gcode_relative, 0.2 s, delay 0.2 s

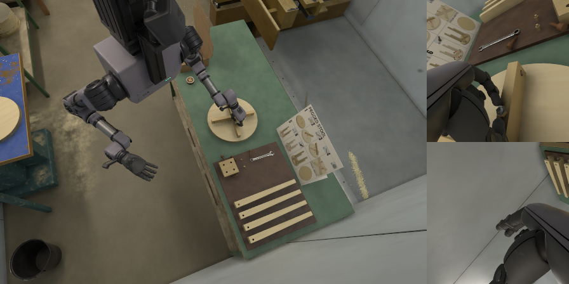R 310 -285 1374, 53 17 83, 81 18 -56, 96, tips 15 -12 123, 26 105 124, 5 106 125, -16 106 122, -40 102 103. L 291 397 928, -1 -1 -100, -99 -13 1, 8, tips 14 -30 108, 22 -63 109, 5 -44 64, -12 -42 57, -28 -39 51. Base. Camera 717 -311 2409, -26 31 -92, 67 74 5

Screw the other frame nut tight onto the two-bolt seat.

T2 G91 G1 X-2.3 Y-1.3 Z-0.1 A0.0 B0.3 C24.1 S7.6
T2 M100 (middle) 0.0 -1.1 0.9
T2 M100 (ring) 0.3 0.1 1.9
T2 M100 (little) 0.5 -0.3 0.9
